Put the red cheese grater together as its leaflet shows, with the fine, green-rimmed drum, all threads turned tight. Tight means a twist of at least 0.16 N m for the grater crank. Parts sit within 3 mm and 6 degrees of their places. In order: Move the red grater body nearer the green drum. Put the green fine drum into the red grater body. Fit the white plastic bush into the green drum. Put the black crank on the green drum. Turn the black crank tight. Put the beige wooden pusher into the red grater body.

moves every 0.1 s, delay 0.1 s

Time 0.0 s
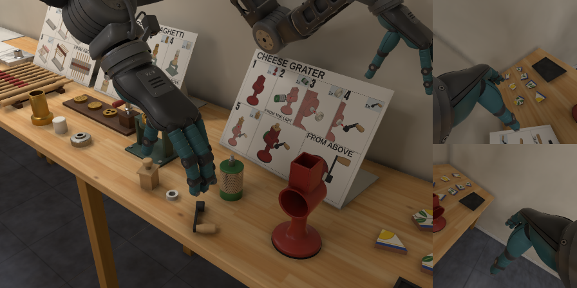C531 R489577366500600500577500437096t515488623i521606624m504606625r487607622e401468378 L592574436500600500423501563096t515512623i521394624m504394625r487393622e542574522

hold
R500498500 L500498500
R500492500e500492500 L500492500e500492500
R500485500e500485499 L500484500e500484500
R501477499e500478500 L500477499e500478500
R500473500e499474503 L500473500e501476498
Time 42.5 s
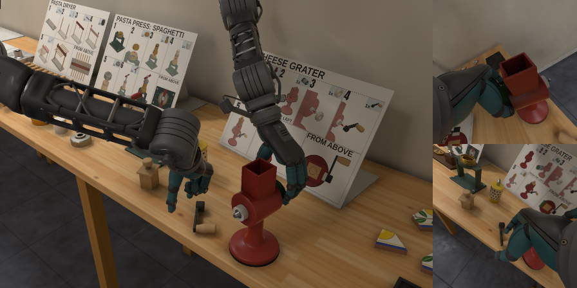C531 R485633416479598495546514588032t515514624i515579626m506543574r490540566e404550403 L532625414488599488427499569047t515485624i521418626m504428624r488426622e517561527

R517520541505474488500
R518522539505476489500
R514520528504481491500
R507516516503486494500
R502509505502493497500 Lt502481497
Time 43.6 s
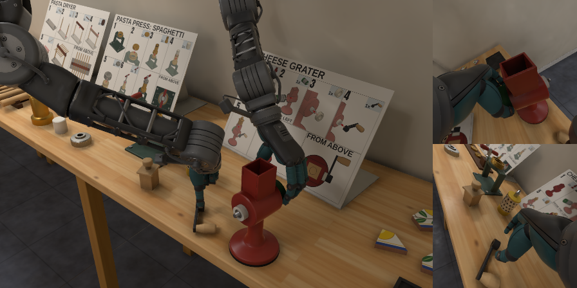C531 R494645435500600500505500600032t515514624i515579626m506543574r490540566e418555412 L532625414488599488427499569047t515485624i521418626m504428624r488426622e517561527

R501520501t500505500i500495500
R501517500t500501500
R500511499t500506499i501493499m500500499r500500499
Rt500502500i500498500m500501500r500500501
Rt500507499i500493499m500500499r500500499
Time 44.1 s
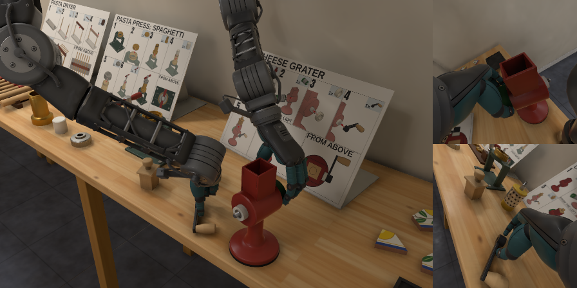C531 R494653435500600500505500600020t515521624i516571625m506543574r490540566e423556416 L532625414488599488427499569047t515485624i521418626m504428624r488426622e517561527

Rt499499500i499502500m500500501r500500501
hold
hold
hold
R500501500t500505500i500495500
Rt500511500i500489500
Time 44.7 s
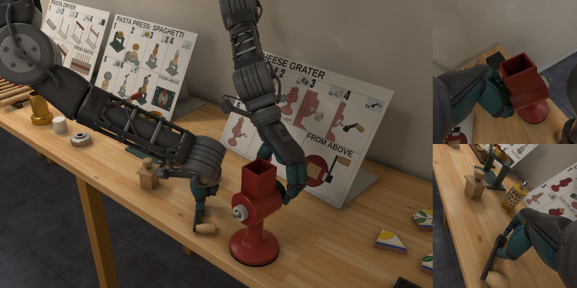C531 R494653435500600499505501600021t515521624i515572625m506543575r490540566e423556416 L532625414488599488427499569047t515485624i521418626m504428624r488426622e517561527

R500501500t500509500i500491500
R500501500t501506499i501494499m500500499r500500499
Rt502514496i503486495m500500497r500500497
R500498500t503523492i504478491
R500489500500501500500t502523491i503478491m500500497r500500497
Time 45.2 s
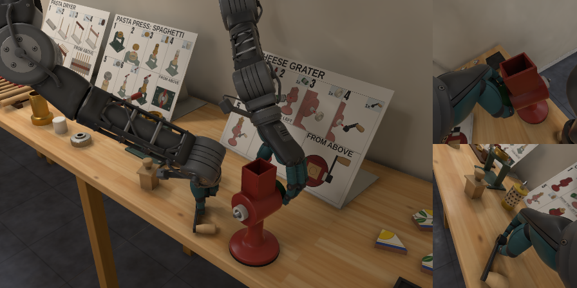C531 R494653435500600499505500600010t515529624i516565625m506543573r490540565e423556416 L532625414488599488427499569047t515485624i521418626m504428624r488426622e517561527

R500480498500503500500t502525491i503477491m500500497r500500497
R496474487499510500500m500500497r500500497
R491473476497518501500m500500497r500500497
R487476465496525501500m500500497r500500497
R489479461496529501500
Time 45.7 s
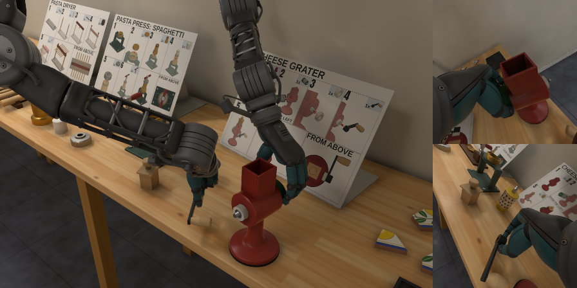C531 R492644431500600497518503598009t515529624i515564625m507543569r490540560e413555411 L532625414487598488427499569047t515485624i521418626m504428624r488426622e517561527

R490484461497530502500i504478492m500500497r500501497
R492487464497530502500
R495489467497530502500m500500497
R496490469496530503500i504477491m500501498r500501499
R498492472497530504500
